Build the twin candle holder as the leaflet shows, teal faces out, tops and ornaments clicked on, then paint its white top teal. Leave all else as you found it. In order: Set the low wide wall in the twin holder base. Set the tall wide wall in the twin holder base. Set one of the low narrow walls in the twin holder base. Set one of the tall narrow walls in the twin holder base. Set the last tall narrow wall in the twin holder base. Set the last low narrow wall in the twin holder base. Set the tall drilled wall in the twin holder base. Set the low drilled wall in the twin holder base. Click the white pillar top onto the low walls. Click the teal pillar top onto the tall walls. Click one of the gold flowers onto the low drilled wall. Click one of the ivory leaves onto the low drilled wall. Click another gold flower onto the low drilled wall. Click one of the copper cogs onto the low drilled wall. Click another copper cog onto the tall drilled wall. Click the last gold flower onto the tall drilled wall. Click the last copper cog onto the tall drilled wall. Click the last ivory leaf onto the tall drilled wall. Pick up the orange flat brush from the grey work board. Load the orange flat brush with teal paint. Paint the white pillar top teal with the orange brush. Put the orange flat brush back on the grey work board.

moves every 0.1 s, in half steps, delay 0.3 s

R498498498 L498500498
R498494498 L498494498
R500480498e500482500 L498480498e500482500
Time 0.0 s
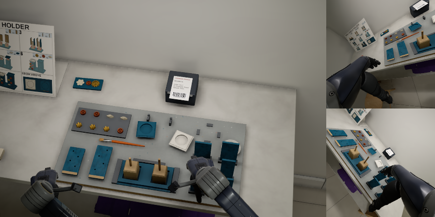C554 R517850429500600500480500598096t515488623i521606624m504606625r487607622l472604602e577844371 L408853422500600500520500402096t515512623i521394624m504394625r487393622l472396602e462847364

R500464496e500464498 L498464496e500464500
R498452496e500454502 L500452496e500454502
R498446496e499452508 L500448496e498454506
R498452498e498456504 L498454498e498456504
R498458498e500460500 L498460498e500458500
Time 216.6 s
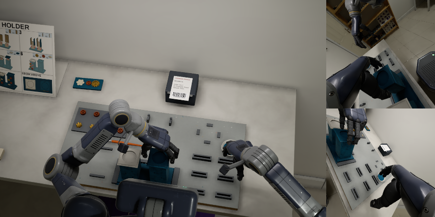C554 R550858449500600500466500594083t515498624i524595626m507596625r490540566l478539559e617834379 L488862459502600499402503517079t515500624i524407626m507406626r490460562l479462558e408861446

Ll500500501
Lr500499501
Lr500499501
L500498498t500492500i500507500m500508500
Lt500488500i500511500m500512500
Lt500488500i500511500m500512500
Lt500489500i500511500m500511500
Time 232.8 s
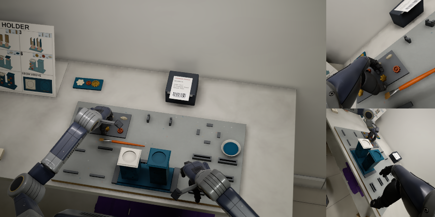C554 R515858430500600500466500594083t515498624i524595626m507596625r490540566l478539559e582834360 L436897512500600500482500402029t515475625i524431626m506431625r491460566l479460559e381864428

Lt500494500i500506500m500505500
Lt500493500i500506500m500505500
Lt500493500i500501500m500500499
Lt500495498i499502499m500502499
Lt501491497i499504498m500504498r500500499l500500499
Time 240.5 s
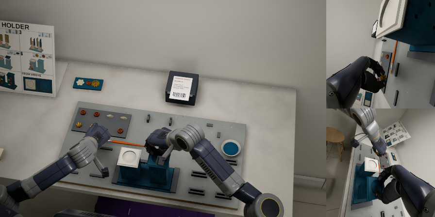C554 R488860459500600499423500564035t515523624i523573625m506573625r490540566l479539559e565835397 L430883487464582544430507429014t516467624i524439625m506438625r491460559l480462555e362863417

R502514498t501498500e502502498 L500494455514524522500
R502518498 L500496455515524524500
Ri501501500 L502496455517526523500
Ri501502500 L504496455517526523500
L506496456515526524500e478476490
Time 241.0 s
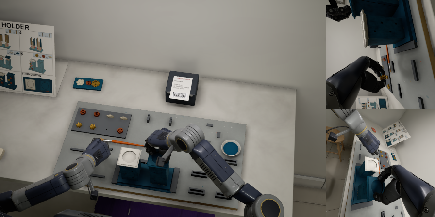C554 R488860459500600500424500564041t514519624i523574625m506575625r490540566l479539560e565835397 L430881476461566564414499448014t516467624i524439625m506438625r491460559l480462555e355862411

L506496458515526524500e480474491
L508496458514524522500e484478493
L512496457514524522500
Rt502499500i501503500 L515496459517526523500
Rm500501501 L519498462517526523500
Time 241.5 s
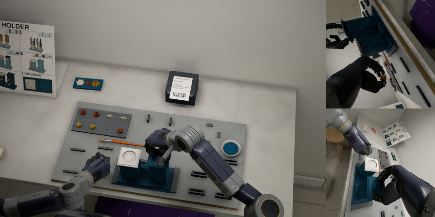C554 R488860459500600500424500564041t515518624i524574625m506575625r490540566l479539560e565835397 L431879464467546582406485470014t516467624i524439625m506438625r491460559l480462555e348857406

Ri501503501 L524498465515526524500
Rt502499501 L527498469515526524500
L529498472517526523500
Ri500503501 L532500478516524521500
L535500481514524522500
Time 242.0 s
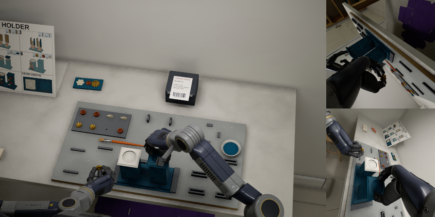C554 R488861459500600500423500564042t515518624i524575625m506575625r490540566l479539560e565835397 L437878454480527594406467490014t516467624i524439625m506438625r491460559l480462555e347852407

R502518498 L536500485515526524500
Ri500503500 L537500489517526523500
L537500493516526521500
L536502497514524522500
L533502500512522520500
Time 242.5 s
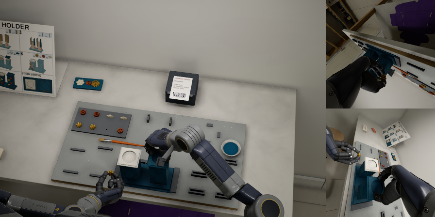C554 R488860459500600500423499564042t515519624i524575626m506575625r490540566l479539560e565835397 L447877449500510600415447505014t516467624i524439625m506438625r491460559l480462555e352846415

L525500504509518515500
Ri499503500m500502500 L516500507506510509500
L510500510503504504500
Rt502498501m500502501 L505500513
Ri500501501
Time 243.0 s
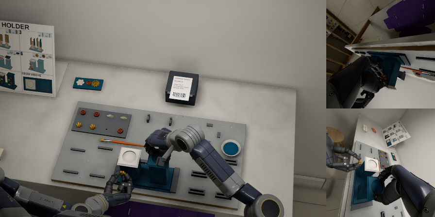C554 R488860459500600500423500564042t515518624i524576625m506575625r490540566l479539560e565835397 L456877449519500598428432514014t516467624i524439625m506438625r491460559l480462555e358839423

L501498504
L500498500
hold
Rt502498500
Ri501500499
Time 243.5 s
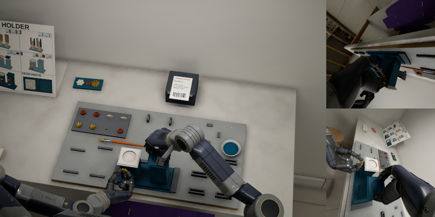C554 R488860459500600500423500564043t515518625i523576626m506575625r490540566l479539560e565835397 L457877451520499598429431514014t516467624i524439625m506438625r491460559l480462555e359837424

hold
hold
L502500500
Ri500499500 L502502500
Rm500503501
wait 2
L500500502502502502500
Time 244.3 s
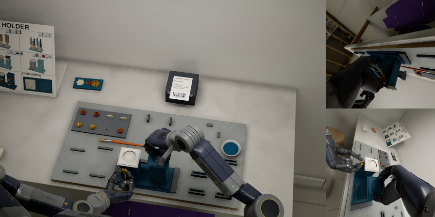C554 R488860459500600500423500564043t515518624i524576625m506575625r490540566l479539560e565835397 L457877451520500598429431514014t516467624i524439625m506438625r491460559l480462555e359838424

L499502506504504501500
L498502509
Rm499503501 L499502506
Rt503499501 L501500506
L503500508
Rt503499501
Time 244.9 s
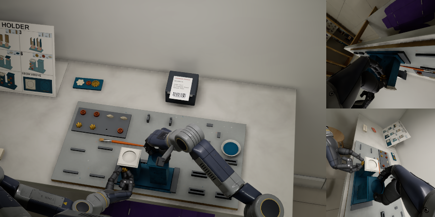C554 R488860459500600500423500564042t515518624i524575625m506575625r490540566l479539560e565835397 L457877452521498598429431514014t516467624i524439625m506438625r491460559l480462555e358837423

hold
Rm500502501
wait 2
Lt500495498i500502499m500502499l500501500
Lt499500500i500501500m500501500l500500501
Rm501502501 Lt500502500i500498500m500499500l500499500
Lt500503500i500497500m500497500l500499500
Li500497500m500497500
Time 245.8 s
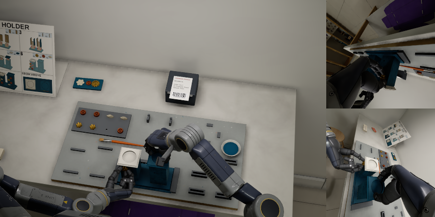C554 R488860459500600500423500564042t515519625i524575625m506576625r490540566l479539560e565835397 L457877454521498598429431514014t516468624i524439625m506438625r491460559l480462555e358837424

hold
Rt502498500
Rm500502501 Lt500501500
hold
Lt500502501
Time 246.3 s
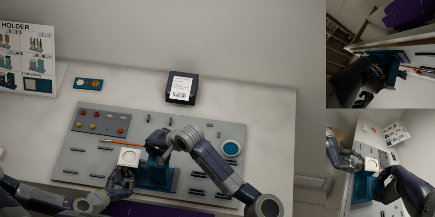C554 R488860459500600500423500564042t515518625i524575625m507576625r490540566l479539560e565835397 L458877454521498598429431514020t515470624i524436625m506435625r491460559l479461555e358837424

Ri499500501 L499498496t500501500
L498498490
Ri499501501 L497500486
Rt502499501 L497502484i500499500m500499500r500500502l500500502
Rm500502501 L498500488t500501501i500498501e502500502
Lm500499500e501492504
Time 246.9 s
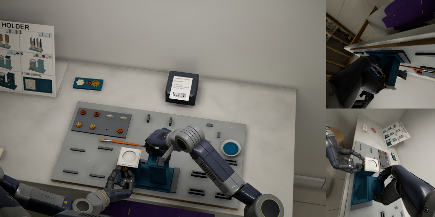C554 R488860459500600500423500564042t515518624i524575625m506575625r490540566l479539560e565835397 L457877453522498598429431514021t516472624i524436625m506435625r491460559l479461555e358837424

Lr500500502l500500502
Ri500502500 Lm500499500
Lr500500502
Lt500494500i500506500m500505500r499500504l500499502
Ri500502500 Lm500505500
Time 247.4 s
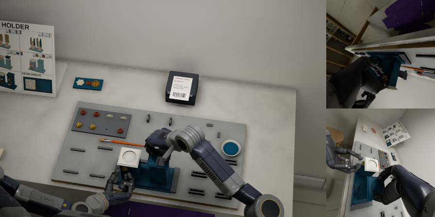C554 R488860459500600500423500564042t515518625i523575626m506576626r490540566l479539560e565835397 L457877451522498598429431514024t515473624i524434626m506434625r491460562l479462557e358837424

Li500506500m500505500
Lt500495500i500506500m500505500
Lt500496500i500506500m500505500
Lt500495500i500507500m500505500
Lt499495500i500507500m500505500
Ri500501499 Lt499495500m500505500
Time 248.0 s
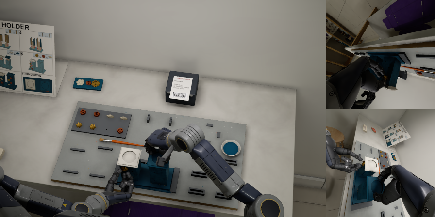C554 R488860459500600500423500564042t515518625i523575626m506576625r490540566l479539560e565835397 L457877451522498598429431514011t515467625i524441626m506439625r490460566l478461560e358837424

Lt500495500m500505500
Rt502499500 L503498504t500496499i499503499m500502499
Ri500500501m499502500 L503496508t501492497i498504498m500503498r500499498l501500498
Ri500499501 L504498509t501488495i498506497m500505497r500500497
Rt501501500i500501500m499500500 L502498512t502485494i498507497m500506497l501500497
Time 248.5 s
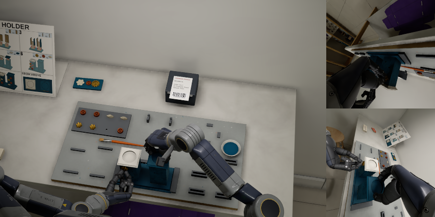C554 R488860459500600500423500564043t515518625i523576625m506576625r490540566l479539560e565835397 L457877451522498598429431514000t515459625i524449626m506447626r490460566l478461560e358837424

Rt501508499i500497499m500496499r500500498l500500499 L503500516t502486495r500500497
Rt501516497i500494499m500492498r500500497l501500497 L503500518r500500497l501500498
Rt502522496i499490499m501489498 L504500520r500500497l501500498
Rt503520496m500493498r500500497l501501497 L504500522r500500497l500500498
Rt501505499i500493500m500499500r500500497l501500497 L504500522
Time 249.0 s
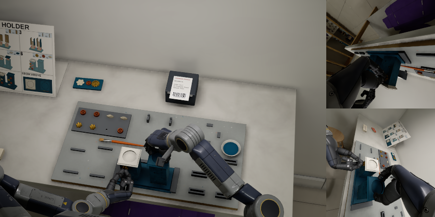C554 R488861459500600500423500564043t514519624i523576625m505576625r490540566l479539559e565835397 L457877452522498598429431514000t515458624i524451625m506450624r490460563l479460557e359836424

Rt499482503i501503501m500509502r500500502l500500502 Lr500499497l500500498
Ri502504501r500501503l500500502
Rt499486503i502504502l500499503 Lr500499498l500499498
Rt500492502r500500502l500500502
Rt500490502i502504502 L503502518
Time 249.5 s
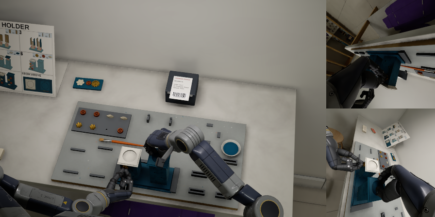C554 R488861459499600501424498565023t516532622i522573625m506569624r490540562l479539556e565836396 L458877452522498598429431515000t515458624i523451625m506450624r490460559l479460554e359836424

Rt500489501 L503502514r500499499l500499499
Rt499488501i502506500 L502500510
Rt499487501i502507500 L501500506
Rt498486501i502508500 L501500504r499499499
Rt498485501i501508501 L500500502
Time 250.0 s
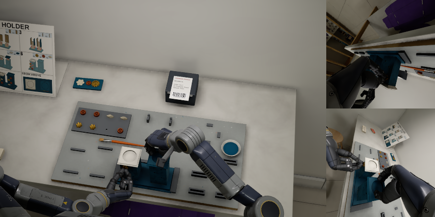C554 R488861459498600501424498565034t516525624i524572626m506575625r490540566l479539559e565836396 L458877452522498598429431514000t515458624i523451625m506450624r490459557l478459552e359836424

Rt498484501i501508501m500501501 Lr500499499
Rt497483501 L500502500
Rt497482501i500508501 L502502498r500499500
Rt497481501i500508501 L501500496
Rt497480501i500509501m501502501 L501500492
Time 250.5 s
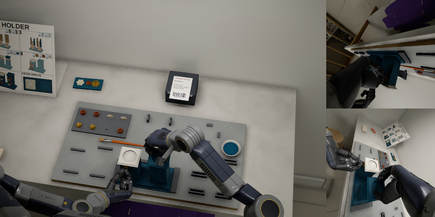C554 R488861460499600501424499565035t516524624i524574625m506575625r490540566l479539559e565836397 L457877452522498598429431514000t515457624i524451625m506450624r490458556l478459551e359836424

Rt497479500i500505500 L497500486
Rt496479500i499496499m501504501 L498498478
Rt496478500i499494499 L497498472
Rm501505502 L499500474
Rt496477500m501506502
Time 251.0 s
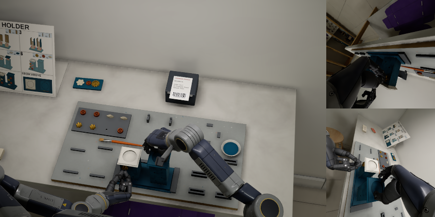C554 R487861460499600501424499565040t516522624i524582626m506573624r490540566l479539559e565835397 L457877450521498598429431514000t515457624i524451625m506449624r490457556l478459551e359837424

Ri500499500
Rt496477500m500507502 Lt501495498i499502499m500501500r500499498l500499498
Rt496477501 Lt500498499i500501500m499499501r500500501l501500500
Rt496476501m500508503 Lr500501502l501501502
Rm500508503 Lt500498499m499500500r500502504l501501503
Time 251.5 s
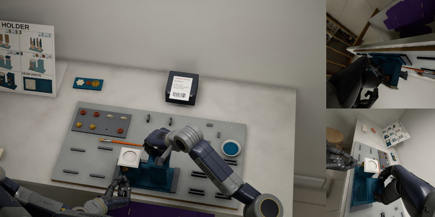C554 R487861460499600501424499565039t516520623i523576625m507573624r490540566l479539559e565835397 L456877446521498598429431514000t515457624i524450625m507449624r490457556l478459551e359839424

Lr500501503l501501503
Rt497476499 Lm500501499
L506500497t501496499i499502499m501501499r500500501
Rt497476498 Ll500500501
Rm501507502 Lr500500501
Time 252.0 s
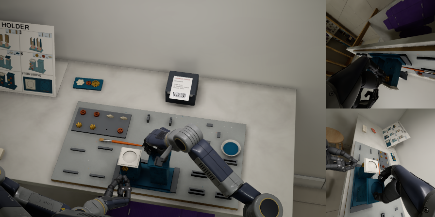C554 R487860460499600501424499565040t515520625i523576625m506575626r490540566l479539559e565835397 L456877446521498598429431514000t515458624i524450626m505448625r490458559l479459554e359839424

Rt497475498 Lm500501500
hold
Rt497477499 L504498497t501497499
L504492499495494495500t500502500i500497500m500497500r500501501l500501501
Rt497479499m500507502 L504486499492488489500t500511500i501488501m500489500r500502503l500500502
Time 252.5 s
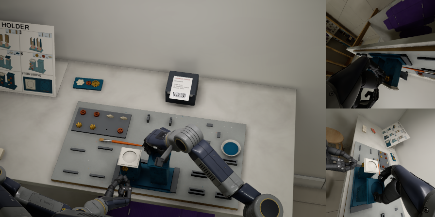C554 R487861460499600501424498565041t515519624i523576625m507575625r490540566l479539559e565836397 L456877446521498598429431514000t515457624i524450626m506448625r490458560l479460555e359839424

Rt498480499 L506480497489482484500t500516500i501482501m500484500r500502504l500500503
Rt498482499 L506474497486478480500t500515501i500485500
Rt498484499 L506472499484474479500i499492499r500500502
Rt499486499 L504472501486474478500r500500502l500500501
Rt499487499 L502472502486474478500t500501500
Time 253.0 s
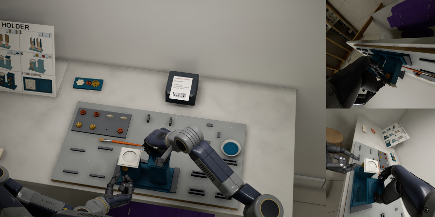C554 R487861460499600502424498564042t515519623i523576625m507576625r490540566l479539559e565836397 L456874446511503599421439511018t515469624i525436626m506436625r490460564l478460557e361843425

Rt500498499m499503502 L500472502485474476500r500499501
Rt501508502m499501502 L499472504483476477500l501501501
Rt501511502m499500502 L497470507484476479500
Rt501510502m499499502 L496470509486474478500
Rt501511502m499498502 L496472509486474478500
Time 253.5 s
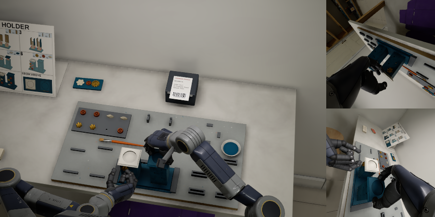C554 R488861459499600502423498564056t514507622i523576625m507580625r490540566l479539559e565836396 L456867447489518598409459498028t515475625i524432625m506432625r490460566l478460559e369852427

Rt501511501m499497502 L492474514486474478500
Rt502512500m499496501 L489476516485474476500e520506507
Rt502513499m499495500 L487476517483474477500
Rt502514499m499494500 L485476519484476479500
Rt502514499m499494500 L484482523486476478500
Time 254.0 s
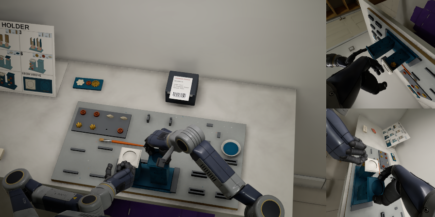C554 R488860459499600501423499564051t514512625i523575625m506580626r490540566l479539559e565835396 L453860449472536589405477480028t515475625i524432625m506432625r490460566l479461559e378858429

Rt502514499m499493500 L483490530486474478500
Rt502514498 L483492532486474478500
Rt502513498m499492499 L483494532484476479500
Rm499492499 L484498533484476479500
Rm500492499 L484504535486474478500
